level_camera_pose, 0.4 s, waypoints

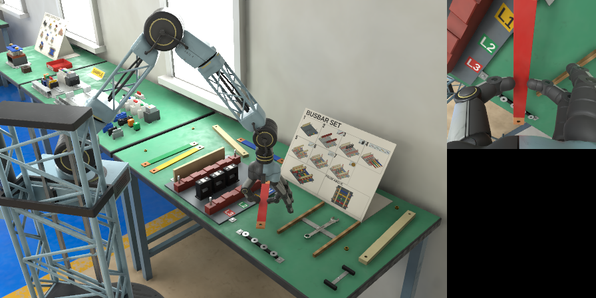R 107 995 1359, -1 100 0, 99 1 -15, 21, tips 0 -24 159, 30 96 176, 0 20 161, -30 96 176. Base. Camera 1066, -2 49 87, 100 4 0
R527749590499600500599501485021t500500500i500500500m500500500r500500500 B500500500

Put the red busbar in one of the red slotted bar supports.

R514745588499600500598501522007t500517490m500475485r500498501
